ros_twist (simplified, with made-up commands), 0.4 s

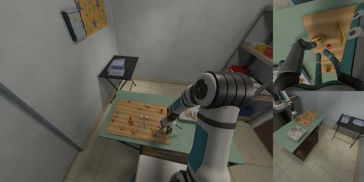R 443 36 912, 1 -1 -100, 89 45 0, 28, tips 0 -22 147, 113 -37 129, 13 18 147, -13 18 147, -113 -37 129. Base. Head 11 44. Camera 22 204 1713, 70 14 -70, 20 -98 0

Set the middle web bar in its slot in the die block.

twist: {linear: {x: -0.018, y: 0.017, z: -0.022}, angular: {x: 0.00, y: 0.00, z: -0.08}}
gripper: {position: 0.029}
thumb: {thumb_x: 0.000, thumb_y: 0.000, thumb_z: 0.000}
index: {index_x: 0.000, index_y: 0.000, index_z: 0.000}
middle: {middle_x: 0.000, middle_y: 0.000, middle_z: 0.000}
ring: {ring_x: 0.000, ring_y: 0.000, ring_z: 0.000}
little: {little_x: 0.000, little_y: 0.000, little_z: 0.000}
cmd_vel: {linear: {x: 0.000, y: 0.000}, angular: {z: 0.000}}
head: {pan: 0.00, tilt: 0.00}
